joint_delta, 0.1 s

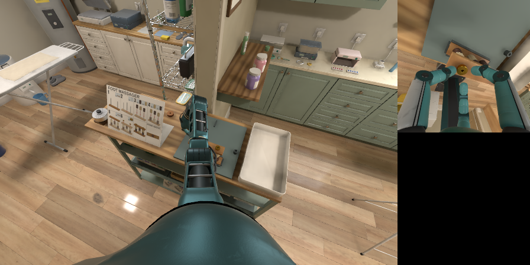R joints -8 45 55 25 -87 117, 612 90 186, -6 -21 -98, -30 -93 22, 35, tips 0 -26 153, 22 13 153, -23 13 152. Torso joints 841. Base. Camera 104 9 888, 61 7 -79, 12 -99 0

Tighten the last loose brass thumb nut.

R502547403530401202499t500500500i501500500m500500500 B500500500
